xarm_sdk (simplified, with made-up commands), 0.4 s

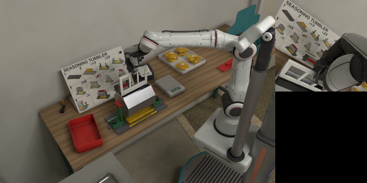R 543 249 335, 7 1 -100, 95 -31 6, 0, tips 21 55 177, 33 74 178, 8 76 177, -14 60 79, -31 59 72. Base. Camera -299 1076 1218, 53 -53 -66, -75 -66 -7
arm.set_servo_cartesian([543.2, 248.5, 335.2, 176.5, -1.6, 71.9])
arm.set_gripper_position(0)
arm.move_thumb(20.8, 54.5, 176.7)
arm.move_index(33.4, 73.7, 178.5)
arm.move_middle(8.3, 76.3, 177.3)
arm.move_ring(-14.0, 60.4, 79.4)
arm.move_little(-30.9, 59.0, 72.5)
base.move(0.0, 0.0, 0.0)

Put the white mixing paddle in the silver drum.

arm.set_servo_cartesian([544.0, 248.3, 325.9, 176.5, -1.7, 71.9])
arm.move_thumb(24.3, 80.2, 167.0)
arm.move_index(30.4, 60.0, 173.1)
arm.move_middle(8.0, 66.3, 172.2)
arm.move_ring(-14.2, 60.8, 78.9)
arm.move_little(-30.3, 59.0, 72.6)
